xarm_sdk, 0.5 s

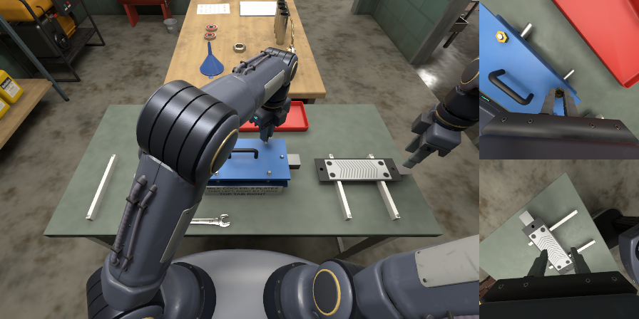R 361 -430 1015, 0 0 -100, -87 50 0, 45. L 479 -83 959, 0 0 -100, 65 -76 0, 16. Base. Head 0 55. Camera 44 -2 1453, 57 0 -82, 0 -100 0
right.set_servo_cartesian([361.1, -429.8, 1015.3, 179.8, -0.2, -119.8])
right.set_gripper_position(347)
left.set_servo_cartesian([479.4, -82.5, 958.8, -179.8, -0.2, 40.9])
left.set_gripper_position(122)
base.move(0.0, 0.0, 0.0)
head.move(0.1, 55.1)

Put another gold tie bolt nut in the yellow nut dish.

right.set_servo_cartesian([361.2, -429.7, 1015.3, 179.8, -0.3, -119.8])
left.set_servo_cartesian([562.3, 24.1, 963.7, -179.9, -0.4, -7.5])
left.set_gripper_position(0)
base.move(-0.2, 0.2, 0.0)
